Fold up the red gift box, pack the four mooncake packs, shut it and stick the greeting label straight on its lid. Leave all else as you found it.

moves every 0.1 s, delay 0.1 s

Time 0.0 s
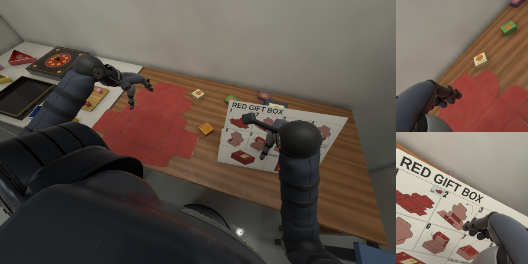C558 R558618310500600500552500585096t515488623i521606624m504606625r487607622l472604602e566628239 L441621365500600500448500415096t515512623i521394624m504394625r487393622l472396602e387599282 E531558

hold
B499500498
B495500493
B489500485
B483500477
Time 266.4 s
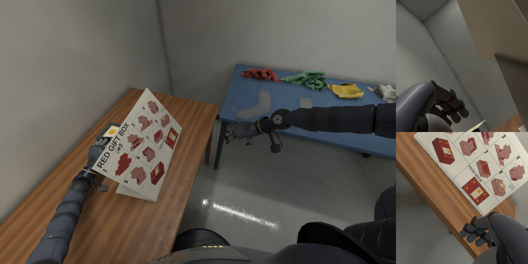C551 R545649349499598518401497514075t515502624i521592626m504592625r487593622l472594607e618557296 L401659353528544585487590458028t515474624i521432625m504431625r487431622l473429609e406628237 E491552

L504501513t500499500i500501500m500502500l500502500
L504501512t500495499i500501500
L503501511t500502500i500499500m500499500
L502500507t500497500i500502500m500501500
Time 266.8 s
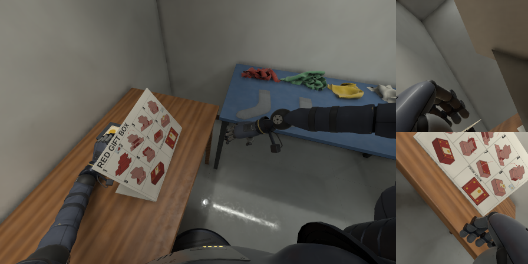C551 R545649349499598518401497514075t515502624i521592626m504592625r487593622l472594607e618557297 L403661359528544585487590458024t515472624i521433625m504433625r487433622l473431609e407628244 E491552

L501500503t500502500i500500501
Lm500501500
Lt500498500i500503500m500504500r500505500l500504500
Li500507499m500505500r500506500l500505500
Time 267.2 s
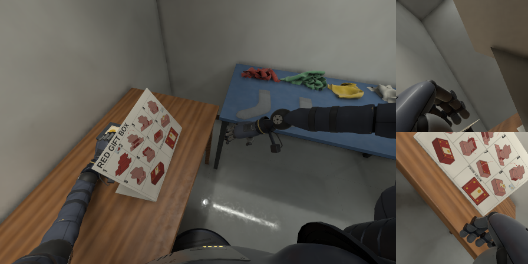C551 R545649349499598518401497514075t515502624i521592626m504592625r487593622l472594607e618557296 L404661362528544585487590458023t515472624i521434626m504434625r487433622l473431609e408628246 E491552

Li500507499r500506500l500505500
Lt500497501i500505500m500505500r500506500l500505500
Li500504500m500505500r500506500l500505500
Lt500496500i500504500m500505500r500506500l500505500
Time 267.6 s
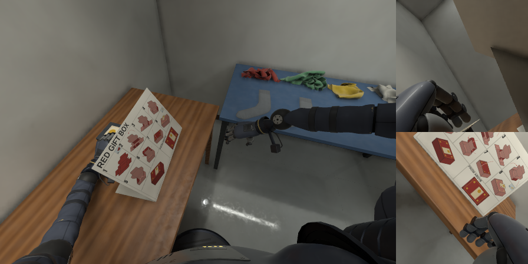C551 R545649349499598518401497514075t515502624i521592626m504592625r487593622l472594607e618557296 L404661362528544585487590458014t515469624i521441625m504439625r487440622l472437609e408628246 E491552

Lt500494500i500505500m500505500r500506500l500505500
Lt500494500i500505500m500505500r500505500l500505500
Lt500495500i500505500m500505500l500505500
Lt500494500i500504500m500504500l500504500
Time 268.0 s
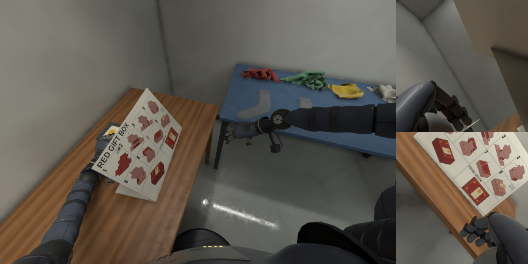C551 R545649349499598518401497514075t515502624i521592626m504592625r487593622l472594607e618557296 L403661362528544585487590458002t515463625i521446626m504446625r487447622l472443609e408628246 E491552

Lt500496498i500502499m500501499r501502499l500505500
Lt501490496i500504498m500502498r501503499l500504500
Lt501486494i499506496m500503497r501504498
Lt501486495i499507497m500504498
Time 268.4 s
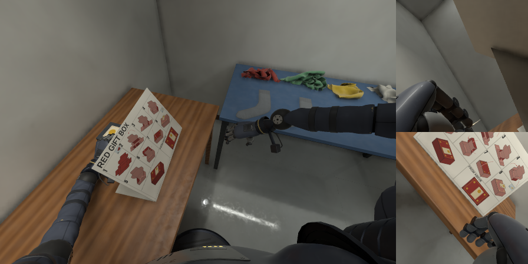C551 R545649349499598518401497514075t515502624i521592626m504592625r487593622l472594607e618558297 L403661362528544585487590458000t515462625i521447626m504447626r487448622l472448610e408628246 E491552

hold
L500501499500500500500
Li500508497
hold
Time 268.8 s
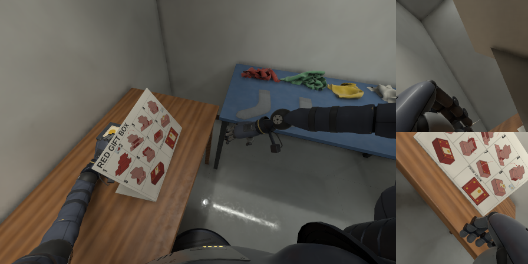C551 R545649349499598518401497514075t515502624i521592626m504592625r487593622l472594607e618557297 L403661362528544585486590458000t515459624i521447625m504447625r488448622l472450609e408628246 E491552

hold
L503500498m501504498
L507498497
L511497496500500500500
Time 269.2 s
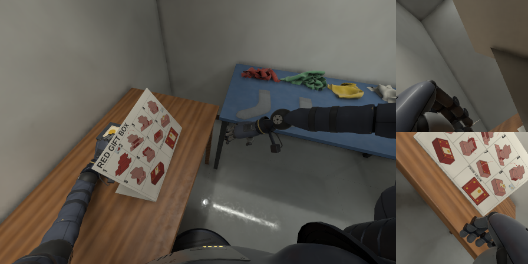C551 R545649349499598518401497514075t515502624i521592626m504592625r487593622l472594607e618557296 L404661362528544585486590458000t515459624i522448625m504447625r487448622l472450609e408628246 E491552

L513496494
L513495494t508488496i499505498l500501500
L512493494t510489496i499500500m500505498
L506488495t508494498m500504498r499500500
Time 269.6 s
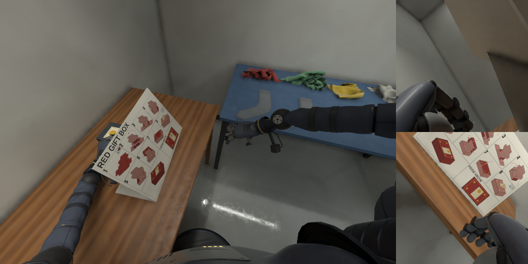C551 R545649349499598517401497514075t515502624i521592626m504592625r487593622l472594607e619557296 L407660360528544585486590458000t511458623i521453623m504447625r488450621l472450609e409629241 E491552

L501483495t507495499r500499500
L497481493t504494498m500502499
L496481492t503494498
L495481490t503493497i500503499
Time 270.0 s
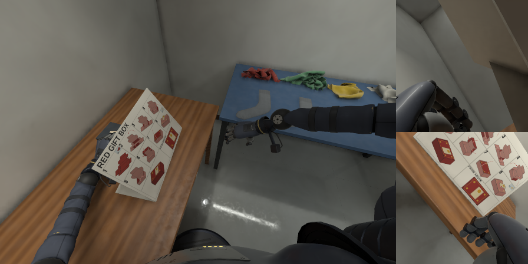C551 R545649349499598518401497514075t515502624i521592626m504592625r487593622l472594607e618557296 L409653358527544585486590458000t513457623i521450624m504448625r488450621l472451609e407629235 E491552

L494481489t503498500i500501500m500501500r500499501
L493483489
L493484491
L496490494t503497499m500502499
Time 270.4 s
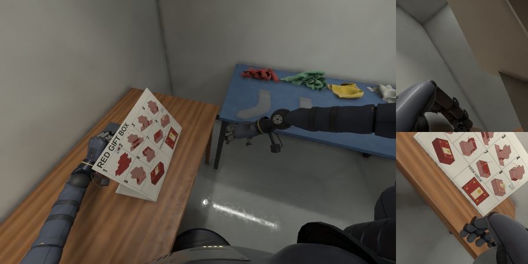C551 R545649349499598518401497514075t515502624i521592626m504592625r487593622l472594607e618558297 L406645354527544585486590458000t512457623i521450625m504447625r488449622l472451609e402627229 E491552

Lt503496499r500501500
hold
hold
L494491495
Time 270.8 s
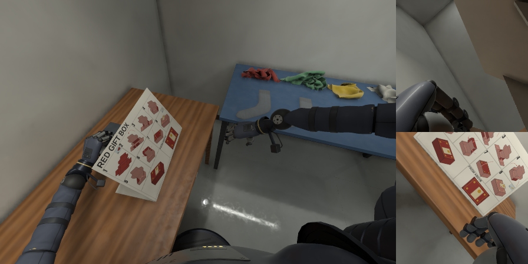C551 R545649349499598518401497514075t515502624i521592626m504592625r487593622l472594607e618558296 L405643352527544585486590458000t512457623i521450625m504448625r488450622l472451609e401626227 E491552

L487482489
L484479486i500502499
L484480485e490492484
L484484483e491492483
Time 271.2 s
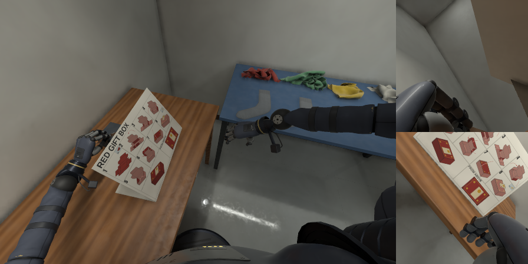C551 R545649349499598518401497514075t515502624i521592626m504592625r487593622l472594607e618557296 L402638349527544585486590458000t512457623i521450625m504448625r488450622l472451609e396623222 E491552

L483487481
L483488480
L484489481
L490493488
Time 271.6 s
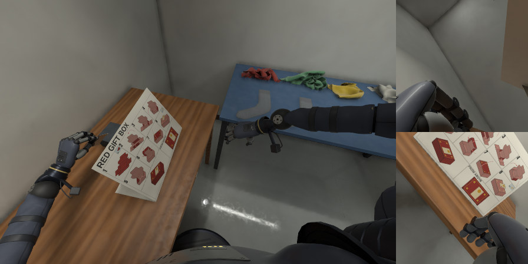C551 R545649349499598518401497514075t515502624i521592626m504592625r487593622l472594607e618557296 L394630340527544585486590458000t512457623i521450624m504448625r488450622l472451609e392619215 E491552

hold
Lr500501500
hold
hold
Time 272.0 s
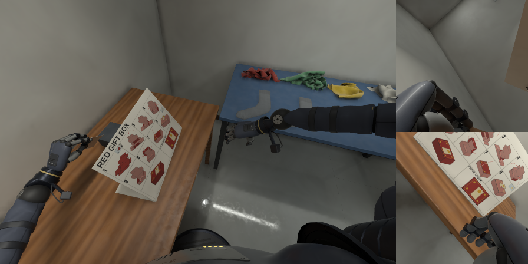C551 R545649349499598518401497514075t515502624i521592626m504592625r487593622l472594607e618557296 L391628337528544585486590458000t512457623i521450624m504448625r488450622l472451609e391617212 E491552

B497500505
B493500513
L499500499 B488500523
R499499499 B482500532
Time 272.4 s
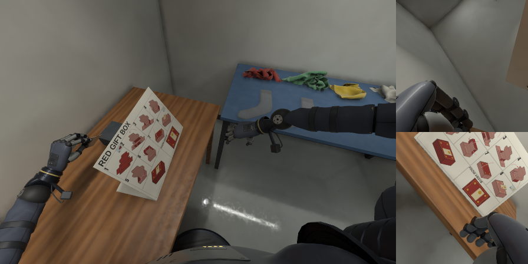C552 R545649349499598517401497514075t515502624i521592626m504592625r487593622l472594607e618557296 L391629337528544585486590458000t512457623i521450624m504448625r488451622l472451609e391617211 E491552

L499499498 B477499540
R499499498 L499499497 B473499549
B469498555
B465498561
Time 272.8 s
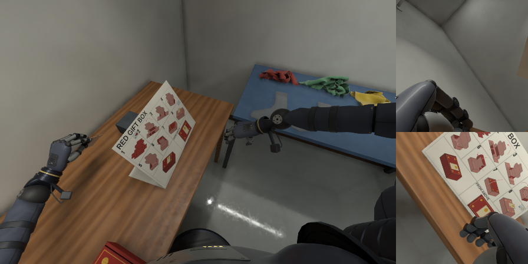C551 R544649349499598518401497514075t515502624i521592626m504592625r487593622l472594607e618557296 L391629337528544585486590458000t512457623i521450624m504448625r488451622l472451609e391617212 E491552

B462498567
R500499499 B459497572
L500499499 B457497577
R499499500 B455497579
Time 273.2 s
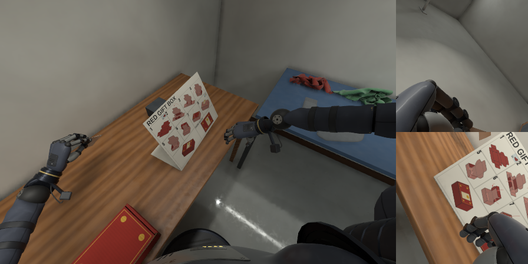C551 R544649349499598517401497514075t515502624i521592626m504592625r487593622l472594607e616557298 L391629337528544585486590458000t512457623i521450624m504448625r488451622l472451609e391617206 E491552

R500500500 L500499499 B455497580
B454496582
B455496581
L501500499500499500500 B456497578
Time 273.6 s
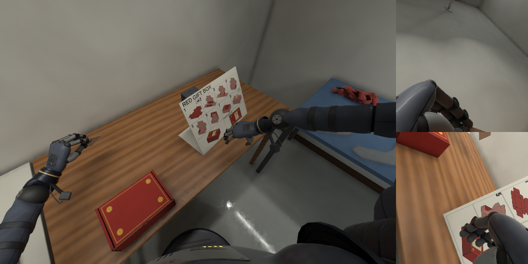C551 R544649349499598518401497514075t515502624i521592626m504592625r487593622l472594607e616557298 L391629337528544585486590458000t512457623i521450624m504448625r488451622l472451609e392617206 E491552

L501500500 B457497574
B459497572
B462497568
B466497561
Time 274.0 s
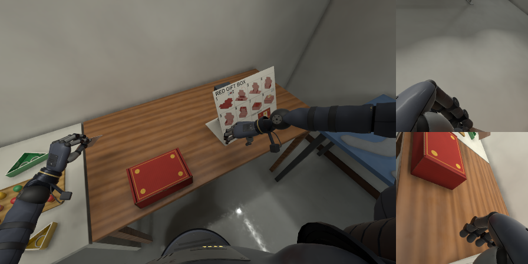C551 R544649349499598518401497514075t515502624i521592626m504592625r487593622l472594607e618557297 L391628337527544586487590458000t512457623i521450624m504448625r488451622l472451609e391617212 E491552

B469498554
R501500501 L501500502 B473498546
R502500500 B478498538
L502500501 B483499530
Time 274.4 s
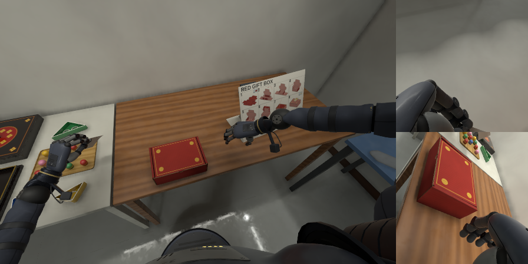C551 R544649349499598518401497514075t515502624i521592626m504592625r487593622l472594607e618557297 L391629337527544586487590458000t512457623i521450624m504448625r488451622l472451609e391617212 E491552

R501501501 L501501502500501500500 B488499521
L501501502 B493499513
R501501501 L501500502
hold
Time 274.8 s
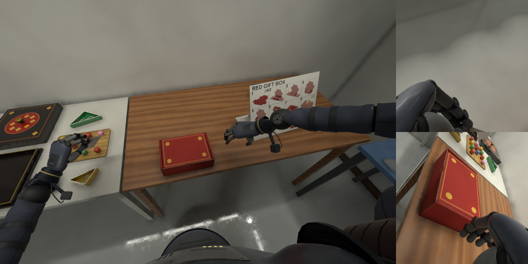C551 R544649349499598518401497514075t515502624i521592626m504592625r487593622l472594607e618557297 L391629337528544586487590458000t512457623i521450624m504448625r488451622l472451609e391617213 E491552

hold
hold
hold
hold
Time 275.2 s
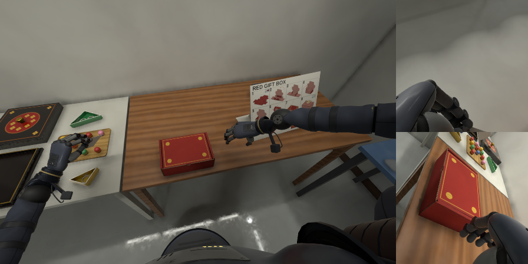C551 R544649349499598518401497514075t515502624i521592626m504592625r487593622l472594607e618557296 L391629337528544585486590458000t512457623i521450624m504448625r488451622l472451609e391617212 E491552

hold
hold
R494494495501505506500t500504500i500499500m500497500r500498500l501498501 L520500500502506499500 B500500500
R487487490502510512500t500513500i500490500m500489500r500489500l501490502 L539500500504512498500
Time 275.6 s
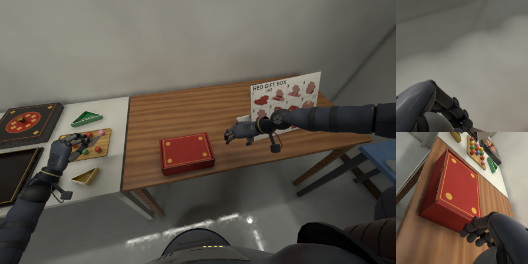C551 R545649349499598518401497514075t515502624i521592626m504592625r487593622l472594607e618558296 L391629337528544586486590458000t512457623i521450624m504448625r488451622l472451609e391617212 E491552

R484484487502512515500t500513500i500489500m500488500r500488500l500489502 L547500500504515498500r500501500
R484484488502513515500t500512500i500490500m500488500r500488500l500488501 L547500500504515498500
R484485488502513515500t500510500i500489500m500488500r500488500l500489500 L547500500504515498500t504495498m500503499
R483485488503512515500t500509500i500488500m500490500r500489500l500490500 L546500501504515498500t504494498i500503499
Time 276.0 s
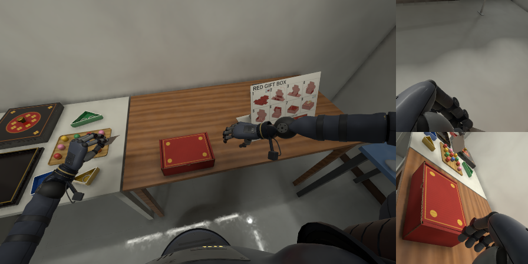C551 R538643345483596522407477530051t515514624i521582626m504580625r487581622l472582610e622557291 L410628338545538581482593467000t512457623i521450624m504448625r488452622l472451609e392620216 E491552

R483486487502512514500t500507500i500495500m500495500r500495500l500497500e503499495 L546500501504515498500r500501499
R483486487502512514500t500502500i500495500m500497500r500496500l500497500e506509491 L546500501504515498500t504493498m501503499
R484487488502513515500t500502500e506518489 L547500501504515498500i499503499
R482487489503513515500i500495499e503520493 L547500501504515498500
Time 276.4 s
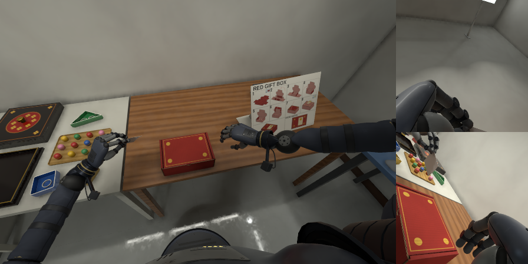C551 R530636339468590530422457545034t515523624i521572626m504571625r487571622l473574610e624557288 L431628337563532571478595477000t512457623i522451624m504448625r488453621l472451609e395622223 E491552

R478489491503513513500i500499500e496520503 L547500501504515498500t503492497
R473492493503514512500 L546500501504515498500i499504498m500504498
R472494494503515511500i500501500 L546500502504515498500
R472494495503515511500 L546500502504515498500t504490496i500505498
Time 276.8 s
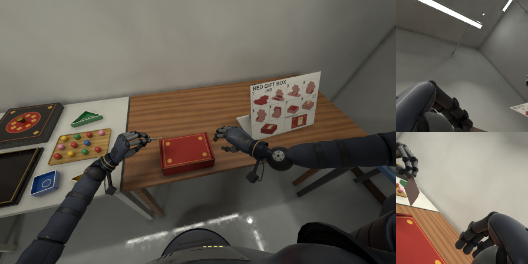C551 R520631336458581541442441557031t515524624i521569626m504570625r487569622l473572610e622565290 L452628337579525556477597488000t512456623i521450625m504448625r488453621l472451609e400626234 E491552

R472494495503516511500 L547500501504515498500e522506529
R472494494503516511500 L544500501504514498500t504495499i500503500m500503499r500499500
R472494494504515511500 L528499501502508499500
R471494494504515511500 Li499503499
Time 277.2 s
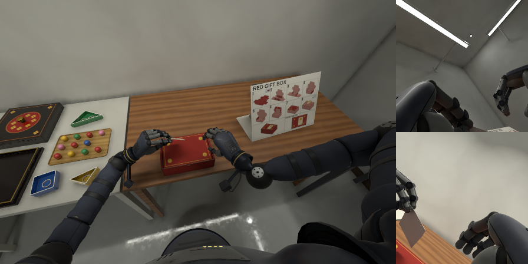C551 R508628334456572554467431565030t515524624i521569625m504570625r487569622l473572610e610577301 L473628337590519539479598499000t512456623i522450625m504448625r488453621l472451609e409628246 E491552

R470494494503516511500 Lt503493497
R470494494503516511500 L498500499500500500500t503495499r500499501
R471494494503516511500e449537506
R474494495503515511500e453536499
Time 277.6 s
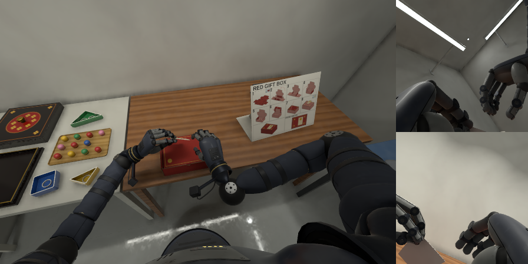C551 R496625332459562567494425566030t515524624i521569625m504570625r487569622l473572610e592595306 L475628337591519537479598500000t512457623i521450625m504448625r488452621l472451609e410628248 E491552

R484496497502509507500e471524495
Re491510496
R500499500
hold
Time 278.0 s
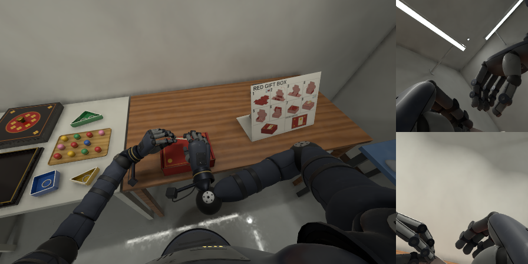C551 R489623331463556574512424563030t515524624i521569625m504570625r487569622l473572610e579605305 L475628337591519537479598500000t512457624i521450625m504448626r488451622l472451609e410628248 E491552

R500500500
hold
hold
L499500500
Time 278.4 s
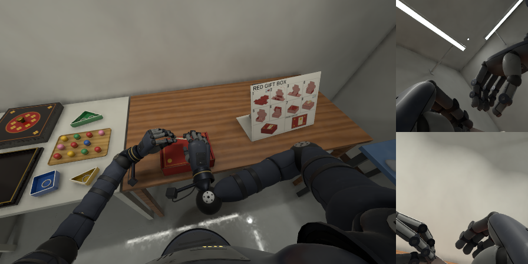C551 R488623331463556574511424563030t515524624i521569625m504570625r487569622l473572610e579605305 L475627337591519537479598500000t512457624i521450625m504448626r488451622l472451609e410628248 E491552

hold
L500500500
hold
hold
R497504505t500502500i500499500m500499500r500498500l500498500
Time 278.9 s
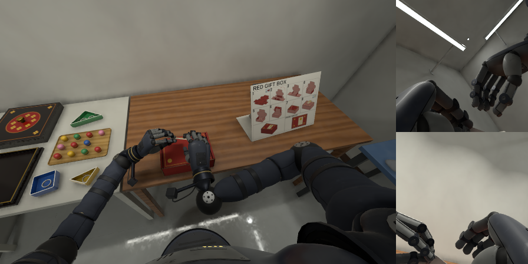C551 R488623331463556574511424563030t515524624i521569625m504570625r487569622l473572610e579605305 L475628337591519537479598500000t512457624i521450625m504448626r488451622l472451609e410628248 E491552

R494507511t500506499i500497499m500498499
R493509514t500501500i500499500m500499500r500499500
R493509513t500505499i500497500m500498500r500498500l500497500
R495508511t500499500i500502500m500501500
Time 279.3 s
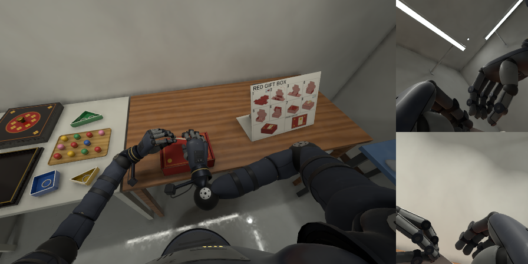C551 R486626335463556574511423563025t515528624i521568625m504568625r487568622l473570610e578605306 L475628337591519537479598500000t512457624i521450625m504448626r488451622l472451609e410628248 E491552

R496506509t500505500i500498500m500499500
R496506508t500500501m500498500
R495506507t500502500m500499500e494498503
R497504505t500498500m500498500
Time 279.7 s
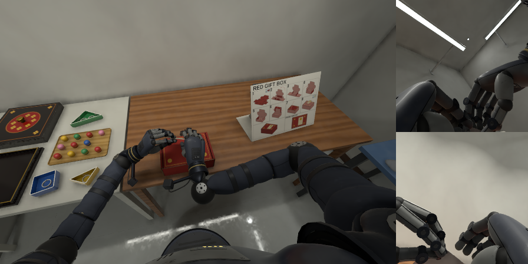C551 R484629339463556574511423563022t515530624i521567625m504567625r487566622l473568610e576605306 L475627337591519537479598500000t512457624i521450625m504448626r488451622l472451609e410628248 E491552

hold
hold
Rt500503500i500497500m499496500r500495500l500495500
Ri500496500m499495500l500494500
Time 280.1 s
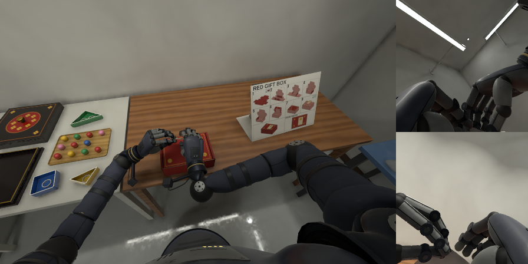C551 R483630340463556574511423563022t515528624i521566625m504565625r487566622l473568610e575605307 L475628337591519537479598500000t512457624i521450625m504448626r488451622l472451609e410628248 E491552

Ri500496500m500495500r500494500l500494500
Rt500503500i500496500m500495500r500494500l500494500
Rt500503500i500496500m500495500r500494500l500494500
Ri500496500m500495500r500494500l500494499
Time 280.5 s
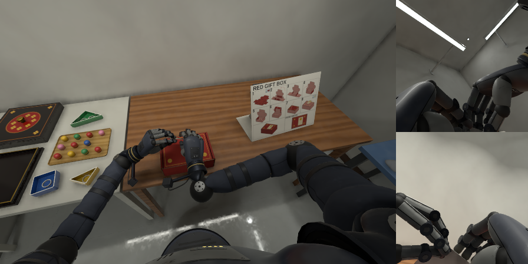C551 R484630340463556574511424563012t516532624i521561625m504559625r487558622l472560610e575605307 L475628337591519537479598500000t512457624i521450625m504448626r488451622l472451609e410628248 E491552

Rt499503500i500496500m500495500r500494500l500494499
Rt499503500i500496500m500495500
Rt500504500i500495500m500495500l500498500
Rt500504500i500495500
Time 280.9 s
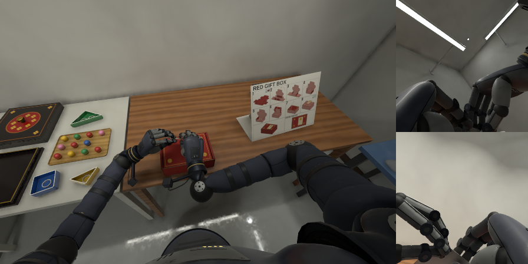C551 R484630340463556574511424563003t515536624i521556625m504553625r487552622l472553609e575605307 L475628337591519537479598500000t512457624i521450625m504448626r488451622l472451609e410628248 E491552

Rt500504500i500495500
Rt500504500
Rt500505500i500499500
Rt500503499i500497499m500499499r500495500l500496500
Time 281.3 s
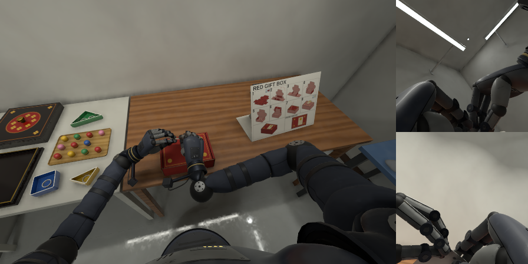C551 R484630340463556574511424563000t515538625i521552626m504551626r487551622l472553609e575605307 L475628337591519537479598500000t512457624i521450625m504448626r488451622l472451609e410628248 E491552

Rt501508497i500494498m500497499
Rt501512495i499491496m501495497
Rt501514495
Ri499491497m501495498
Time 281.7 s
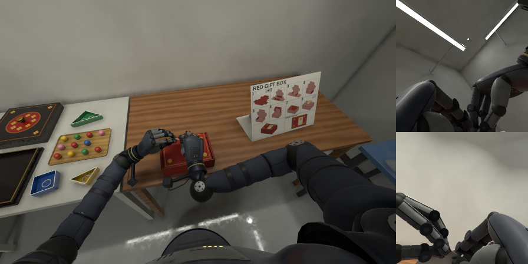C551 R484630340463556574511424563000t515540624i521551626m504550625r487547622l472549609e575605307 L475628337591519537479598500000t512457624i521450625m504448626r488451622l472451609e410628248 E491552

Lm501504498
Lt503494498r500501499
hold
Rt501513495m500495497 Li500504499
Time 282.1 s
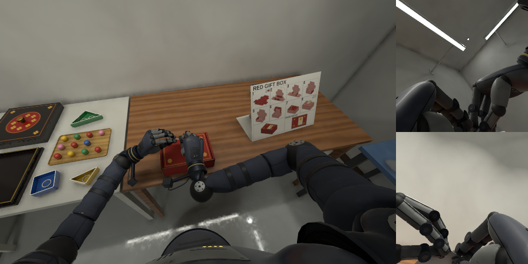C551 R484630340463556574511423563000t515540624i521551626m505550626r487546622l472549609e575605307 L475628337591519537479598500000t512457624i521450625m504448626r488452621l472451609e410628248 E491552

Lr500499500
R500500499 Lt503493497
hold
R500499499 Lt503492497i499504498
